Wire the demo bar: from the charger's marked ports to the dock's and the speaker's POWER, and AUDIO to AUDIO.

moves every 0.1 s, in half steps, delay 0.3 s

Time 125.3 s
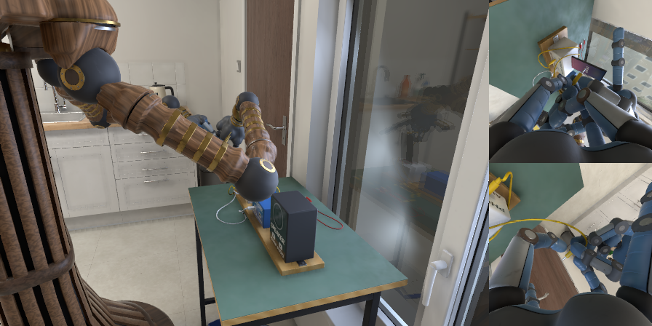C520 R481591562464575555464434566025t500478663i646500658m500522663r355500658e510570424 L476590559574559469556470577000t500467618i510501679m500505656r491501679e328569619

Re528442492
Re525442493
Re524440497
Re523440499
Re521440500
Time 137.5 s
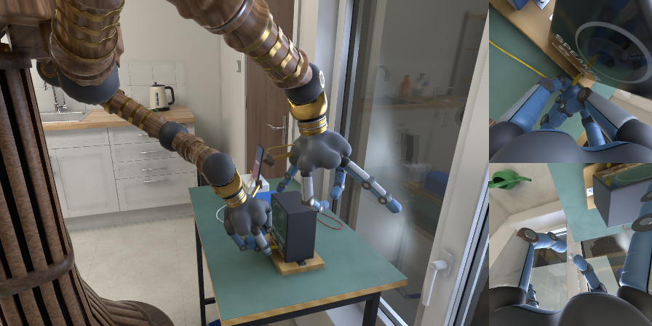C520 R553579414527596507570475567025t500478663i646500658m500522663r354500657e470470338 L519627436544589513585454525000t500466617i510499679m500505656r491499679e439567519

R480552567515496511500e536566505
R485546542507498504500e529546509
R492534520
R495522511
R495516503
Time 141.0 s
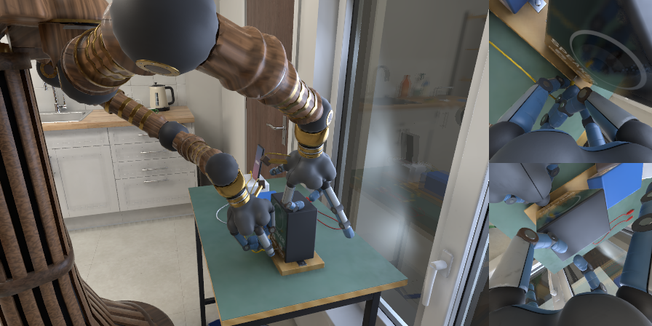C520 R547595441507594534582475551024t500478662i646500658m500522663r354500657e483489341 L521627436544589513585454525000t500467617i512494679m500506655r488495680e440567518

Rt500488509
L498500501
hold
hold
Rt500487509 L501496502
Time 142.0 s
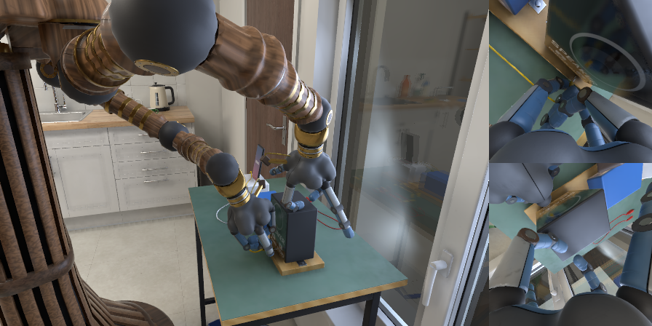C520 R547595441508594534582475551024t500479662i646500658m500522663r354500657e483489340 L522627436544589513585454525000t500467617i511494679m500506655r488494679e440567519

L505496504
L506496502
L506496502
L509498505
hold
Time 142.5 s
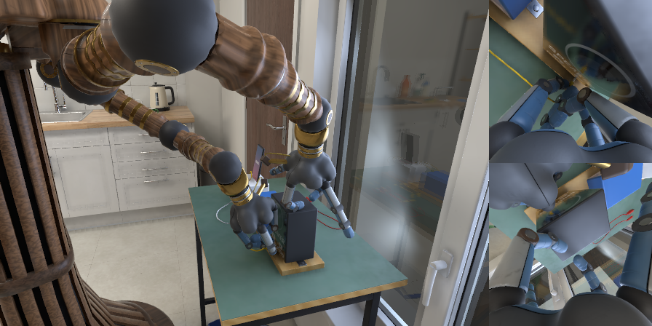C520 R547595441508594534582475551024t500478662i646500658m500522663r354500657e483489341 L523626437544589513585454525000t500467618i511494679m500506655r488494679e440566519

Rt500486510
L498500501t500499505i493512497r508512496
Rt500485510 L492504498i491512495r511512494
L489506497i489512493r515512491
L488504498t500499503i487512492r516511490
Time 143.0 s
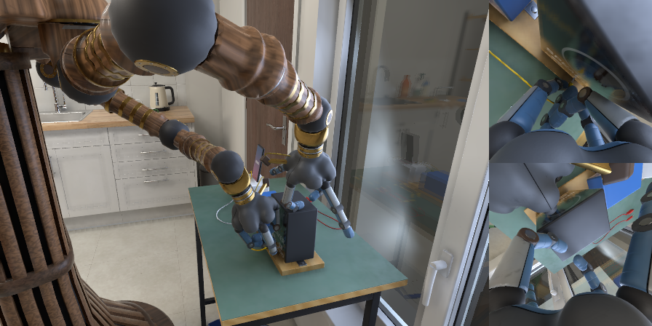C520 R547595441508594534582475551024t500478662i646500658m500522663r354500657e483490341 L524626437544589513586455525000t500467617i511491679m500506655r488492679e440565518

L492502500t500499502i484511490r516509490
Lr516504490
hold
hold
hold
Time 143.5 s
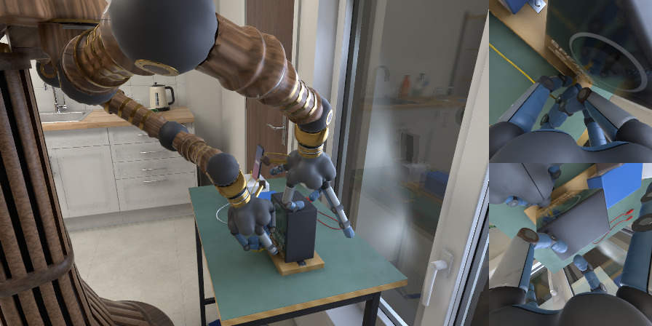C520 R547595441508594534582475551024t500478663i646500658m500522663r354500657e483489340 L521627436544589513586455525000t500467617i511504679m501506655r488507679e440567519

hold
Rt500485510
hold
hold
Rt500484510 L505496504
L507496504
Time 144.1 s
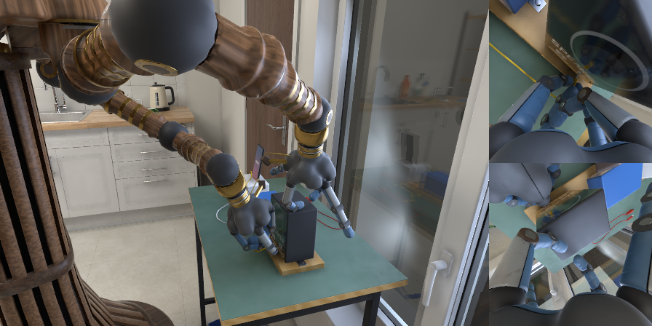C520 R547595441508594534582475551024t500478663i646500658m500522663r354500657e483489340 L521627436544589513586455525000t500468617i511505679m501506655r488507679e439567518

L508494507
L510494507
L512494508
L512496508t500498505i495495498m499509492r506492497
L514496508i493493497r510488495
L514496508i490493495r514488493
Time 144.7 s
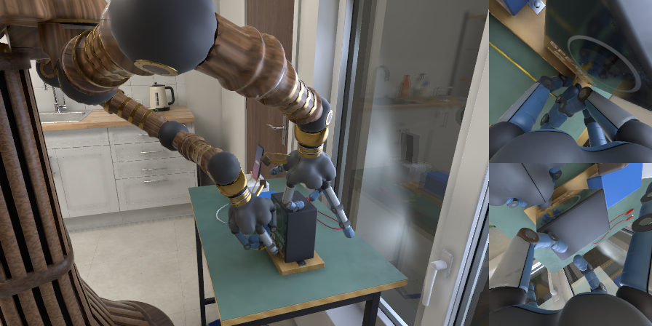C520 R547595441508594534582475551024t500478663i646500658m500522663r354500657e483490341 L522627436543589513586455525000t500467617i511503679m500507654r488505679e440566519

L510498507i487500493r514493492
L509500505t500499503i485508491r516500491
L507500504t500499502i484512490r516508490
hold
L499500502
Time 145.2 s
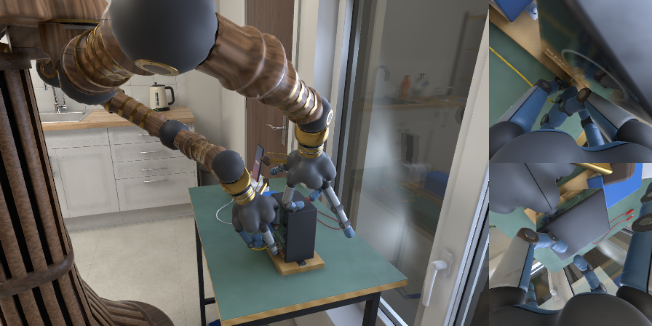C520 R547595441508594534582475551025t500478663i646500658m500522663r354500657e483489341 L525626438543589513586455525000t500467618i511491679m500505655r488492680e440565519

L494504500
Rt500484510 L490506499
L488506498
hold
hold
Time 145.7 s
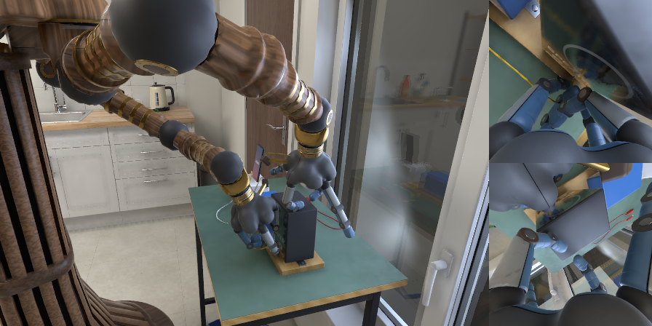C520 R547595441508594534582475551025t500478663i646500658m500522663r354500657e483490341 L523627437544589513586455525000t500467617i509497678m500506654r487500680e440566518

L496498499
L494498498
L490498499
R496512501 L484500497
R496506501 L480500496
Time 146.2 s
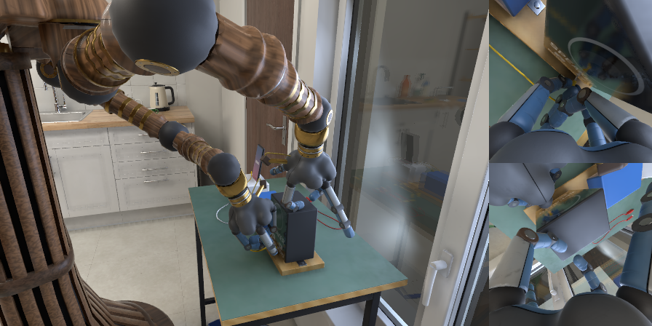C520 R547595441508594534582475551025t500478663i646500658m500522663r354500657e483489341 L522627437544589513585454525000t500467617i509501678m500506654r487502680e440567519

R496488499t500485510 L478498495
R498468493501500496500 L478498495
R508442480492500491500t500491505e485452502 L482498497
R522424463482498484500t500506497e486422512 L486498498
R533430445472484477500t500513492e487422517
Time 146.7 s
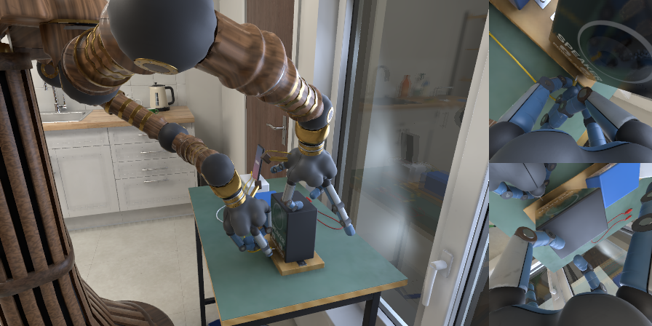C520 R547592441508594534582475551034t500468670i646500658m500522663r354500657e482489340 L518627436544589513585454525000t500467617i509501678m500506654r487502680e439568519

R542452431463470472500t500513492e490436518
R548478418458462473500e496462513
R550500413459460477500e497508495
R545526407461456484500t500501499e498532485
R532546407466452490500e500530487
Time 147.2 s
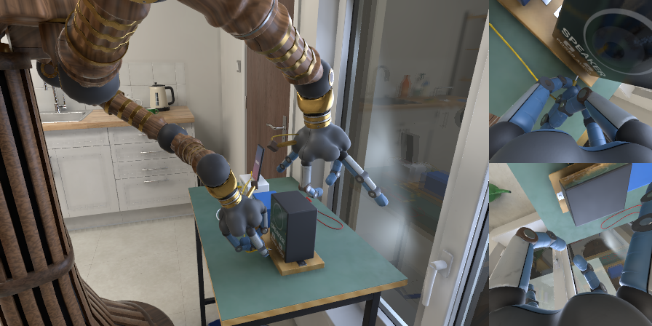C520 R557577426523596514568474569026t500476665i646500658m500522663r354500657e477471343 L516627435544589513585454525000t500467617i509501678m500506654r487502680e438569519

R512566418474448496500e495532484
R488584436482446503500e493536481
R460592461491450508500e493536483
R437588487500456508500e486538479
R422580510507470511500e482546476
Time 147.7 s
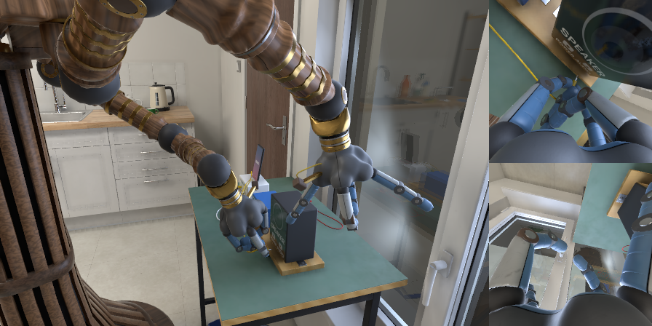C520 R566589402531595499526492596025t500478663i646500658m500522663r354500657e475475340 L516627435544589513585454525000t500467617i509501678m500506654r487502680e438569519

R414570522513486512500e477554472
R418556527512496510500e480546477
R429544526509498505500e486536485
R449530518e487524488
R467516507501500502500e494518494
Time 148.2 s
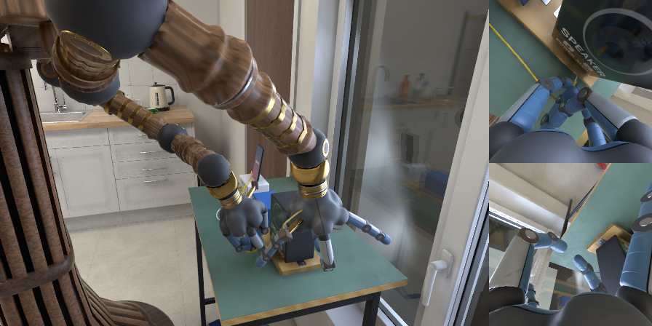C520 R548611402521597511498489599025t500478663i646500658m500522663r354500657e471485334 L516627435544589513585454525000t500467617i509501678m500506654r487502680e438569519

R483506501
hold
hold
hold
hold
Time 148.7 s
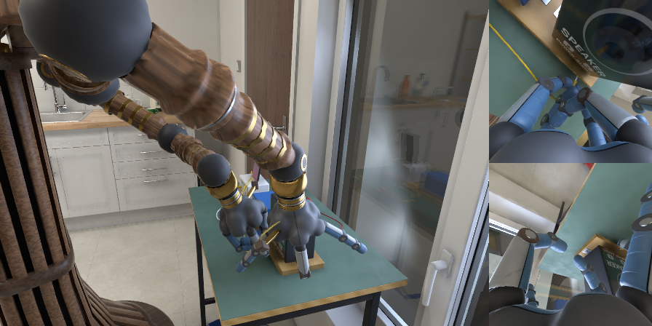C520 R538617405519597514498487599025t500478663i646500658m500522663r354500657e467490331 L516627435544589513585454525000t500467617i509501678m500506654r487502680e438569519

hold
hold
hold
hold
hold
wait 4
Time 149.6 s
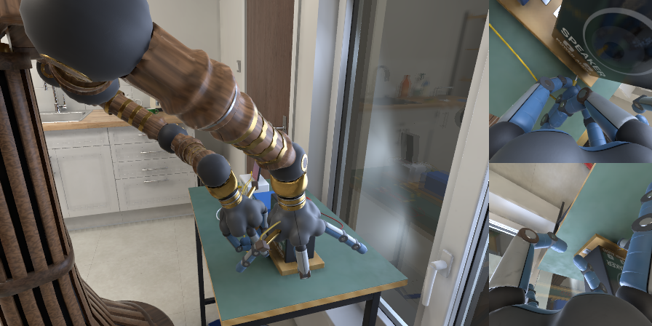C520 R538617405518597514498487599025t500478663i646500658m500522663r354500657e467490331 L516627435544589513585454525000t500467617i509501678m500506654r487502680e438569519

hold
hold
hold
hold
hold
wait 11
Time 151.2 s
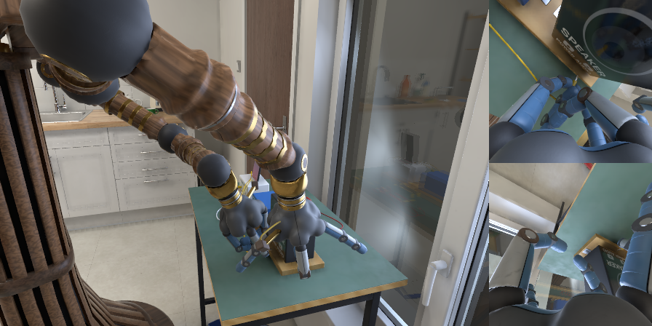C520 R538617405518597514498487599025t500478663i646500658m500522663r354500657e467490331 L516627435544589513585454525000t500467617i509501678m500506654r487502680e438569519

hold
hold
hold
hold
hold
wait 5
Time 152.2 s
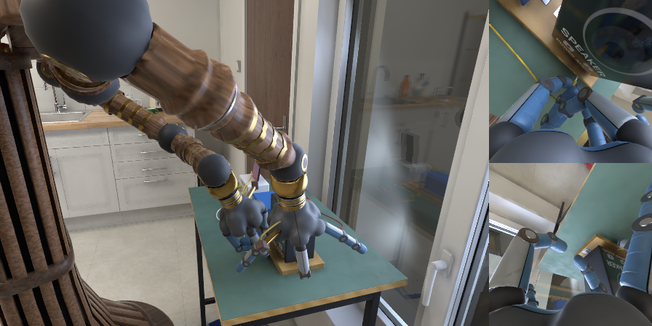C520 R538617405518597514498487599025t500478663i646500658m500522663r354500657e467490331 L516627435544589513585454525000t500467617i509501678m500506654r487502680e438569519

hold
hold
hold
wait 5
L499498502501502496500
L501498502500504492500
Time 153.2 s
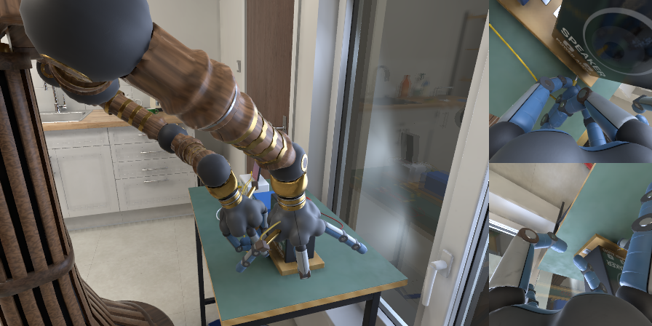C520 R538617405518597514498487599025t500478663i646500658m500522663r354500657e467490331 L516627435544589513585454525000t500467617i509501678m500506654r487502680e438569519

L505498504502506488500
L509500505503508482500
L509500505504510480500
L508500507506508481500
L509498505505506485500
L506498502502506488500
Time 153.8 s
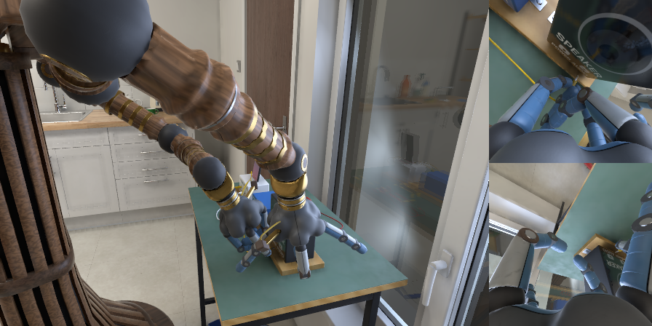C520 R538617405518597514498487599025t500478663i646500658m500522663r354500657e467490331 L518627436552584512582446520000t500467617i509501678m500506654r487502680e438570522

L503498503
L503498505501500498500
L503498503
L504498501
L503498503
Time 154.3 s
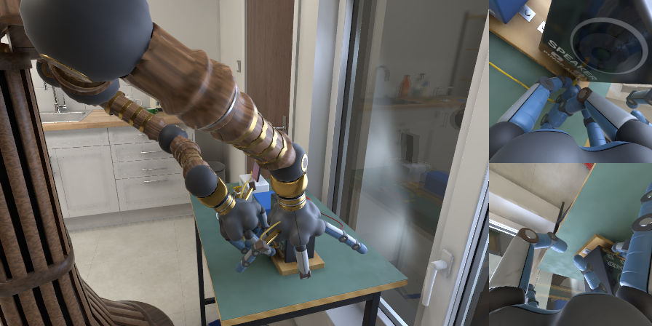C520 R538617405518597514498487599025t500478663i646500658m500522663r354500657e467490331 L521627437563577511576436514000t500467617i509501678m500506654r487502680e437571525

L503496503
L503496503
hold
L501498502
hold
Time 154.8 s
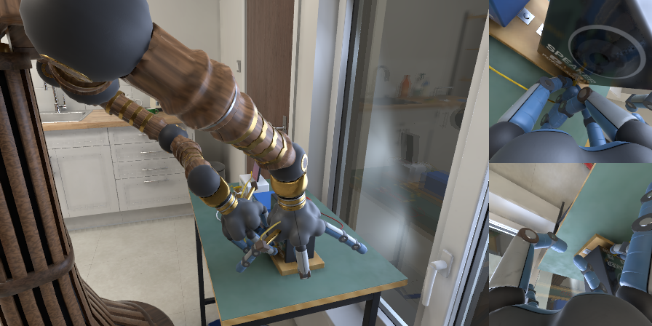C520 R538617405518597514498487599025t500478663i646500658m500522663r354500657e467490331 L523627437562577512576436514000t500467617i509501678m500506654r487501680e437571525

hold
L501498502
L503498503
L505498504
L505498504
L505498504
L505498504
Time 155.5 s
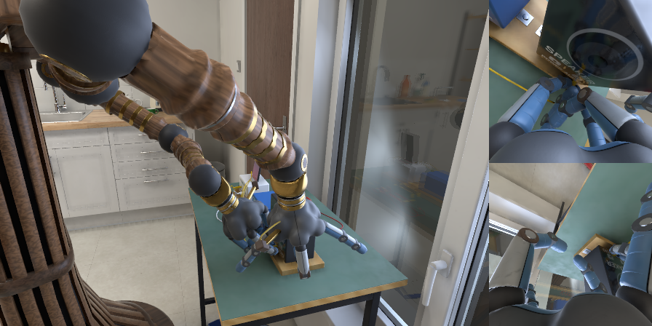C520 R538617405518597514498487599025t500478663i646500658m500522663r354500657e467490331 L523627437562577512576436514000t500467617i509500678m500506654r487500680e437571525

L503498503
hold
hold
Li508500501r492500501
Lt500499503
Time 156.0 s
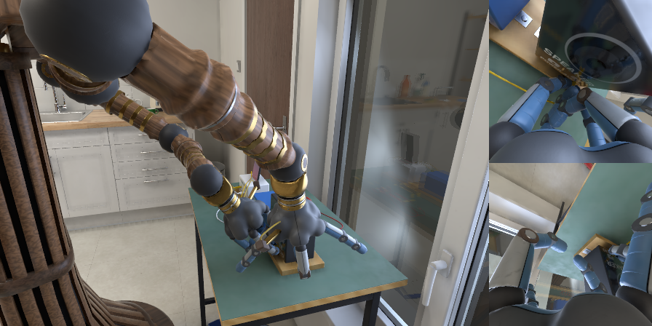C520 R538617405518597514498487599025t500478663i646500658m500522663r354500657e467490331 L524627438562577512576437514000t500467617i509500678m500506654r487500680e438570525

Lt500499504r492500501
Li508500500r495500500
Lt500499505i505500500r499500499
Li503500500r501500499
hold
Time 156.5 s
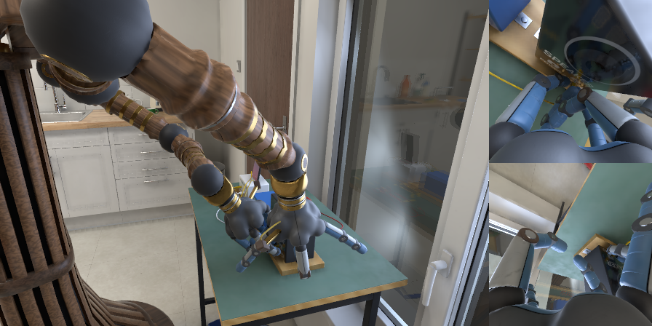C520 R538617405518597514498487599025t500478663i646500658m500522663r354500657e467490331 L525627438562577512576436514000t500467617i516500678m500506654r480499680e438570525

Lt500499503i500500501
Lt500499502
hold
Lt500499503
Lt500499504
Lt500498505
hold
L494498498499498502500
L490496497498498506500t500499505
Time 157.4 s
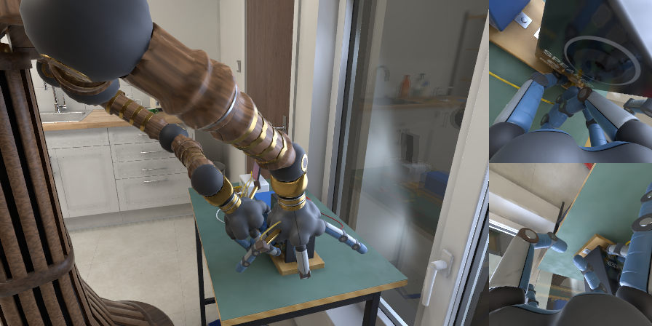C520 R538617405518597514498487599025t500478663i646500658m500522663r354500657e467490331 L525627438563577512576436514000t500467617i520500679m500506654r480499679e438570525

L487496496497496510500t500499503
L485496493496492513500t500499502
L483496493495490515500
L481494492496492513500t500499503
L485496495498494512500t500499504
L489496496499496510500t500499505
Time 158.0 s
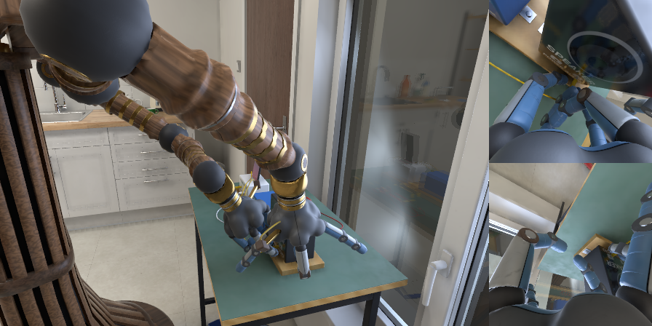C520 R538617405518597514498487599025t500478663i646500658m500522663r354500657e467490331 L522627437557581512579442518000t500467617i520500679m500506654r480499679e438570523

L492498498
Lt500499505
hold
Lt500499503
Lt500499502
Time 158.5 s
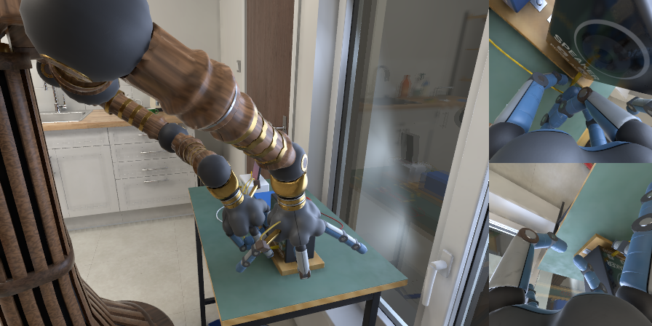C520 R538617405518597514498487599025t500478663i646500658m500522663r354500657e467490331 L519627435548587513584450523000t500467617i520500679m500506654r480499679e438568520

hold
R500494500 Lt500499503
R508486502 Lt500499504
R520472504497494497500 L499498502t500498505
R534454504490480493500
R545438510485466487500 L499498502498498499500t500499505
R547428523482452484500e528442532 L499498502
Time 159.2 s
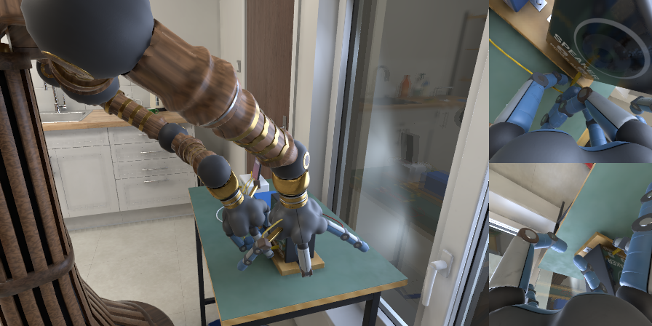C520 R540615405518597513497487599025t500478663i646500658m500522663r354500657e468489331 L519627435548587513584450523000t500467617i520500679m500506654r480499679e439568520

R538428541484444483500e529444536 L499498502500500500500t500499503
R524436564492440485500 Lt500499502
R507452580497438489500
R493468586501438490500 Lt500499503
R483484585502448492500e525506514 Lt500499504
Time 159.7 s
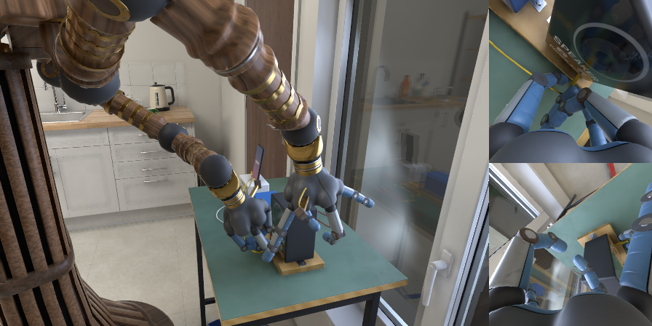C520 R551598412526596510457502590025t500478663i646500658m500522663r354500657e474476338 L520627436548587513584451524000t500467617i520500679m500506654r480499679e439568520

R479500577502466494500e532510518 Lt500499505
R481510563501482498500
R485514542 Lt500499505
R489514522
R493512510502500499500 Lt500499503
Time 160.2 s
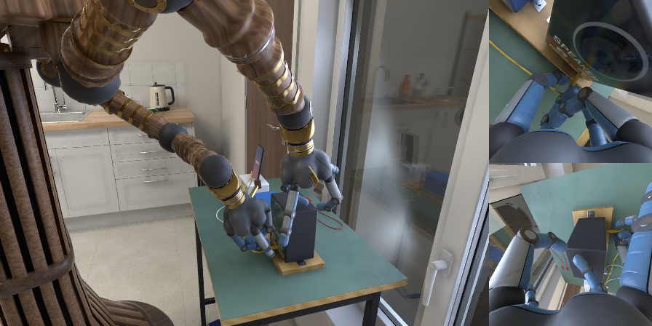C520 R549594434526594522422507562025t500478663i646500658m500522663r354500657e480473344 L520627436548587513584451524000t500467617i520500679m500506654r480499679e439568520

R494508505 Lt500499502
Rm500503502
R498506501m501504503 Lt500499503
Rm501505504 Lt500499504
Lt500498505
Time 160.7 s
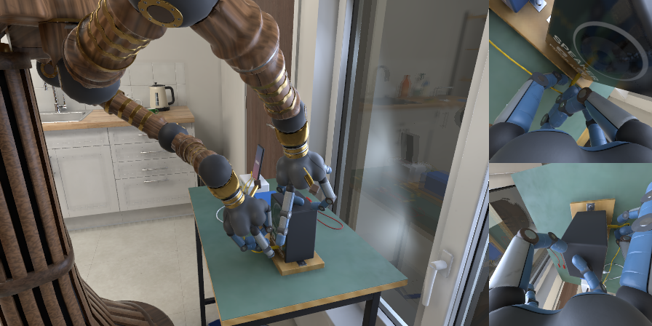C520 R547596439525594523421506561021t500478662i646500658m499519661r354500657e484477345 L520626435548587513584451524000t500467617i520500679m500506654r480499679e439568519

Rt500499501m501506505 Li492500499r508501499
Rm501507505
Rm501508506 Li492500499r508500499
Rm502508506 Lt500499503i492500499r508500499
Rt500499502m502509507 Lt500499502r506500499
Rm502510507 Li493501498
Rm502510508 Lt500499503i490501495r506500497
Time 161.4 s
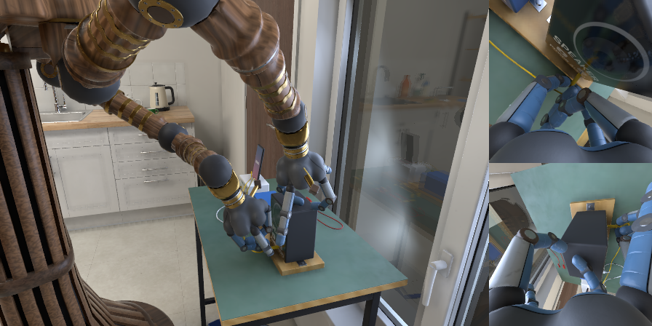C520 R547596439525594523421506561021t500478662i646500658m499519660r354500657e484477345 L520627436548587513584451524000t500467617i513500678m500506654r487500679e439568520

Rt500498502m502511508 Lt500499504i488502493r509500495
Rm502512508 Lt500499505i487502492r512500493
Li487503492r514500492
Rm502513509 Li486503492r515500491
Li486503491r516500490
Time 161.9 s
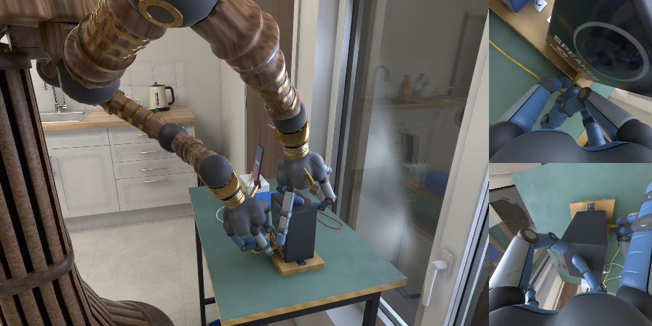C520 R547596439525594523421506561021t500479662i646500658m500519661r354500657e484477345 L520627436548587513584451524000t500467617i510500679m500506654r489500679e439568520

Rt500497502m502514509
Rm503515509
Rm503515510 L502496501
Rm503516510 L506496502
L507496504
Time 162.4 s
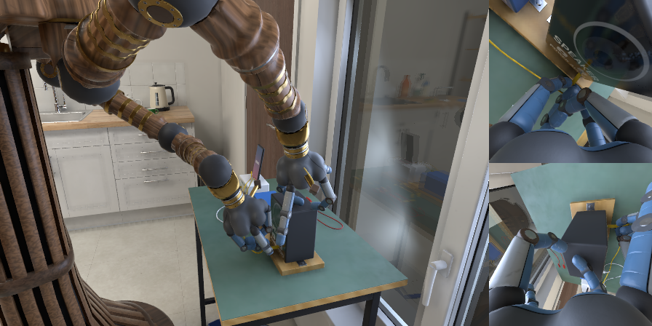C520 R547596439525594523421506561022t500478663i646500658m500520661r354500657e484477345 L520627436548587513584451524000t500467617i510500679m500506654r490501678e439568520

Rm503516510 L507496504499500502500
Rm503517510 L507496504
Rt500499501 L509496505
L508496507500500500500
Rm503518510 L508496507
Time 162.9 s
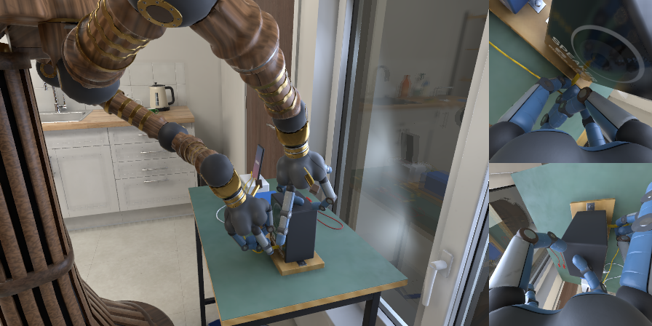C520 R547596439525594523421506561024t500477663i646500658m500520662r354500657e484477345 L521626436547587513584452524000t500467617i510498679m500506654r490498678e439568519

Rt500500501 Lt500499502i496505498r503505499
L507498504i493508496r505508498
Rm503518510 Lt500499503i491511495r507512497
Lt500499504i488512493r509512495
Rt500500499m504518511 Li486512491r512512493
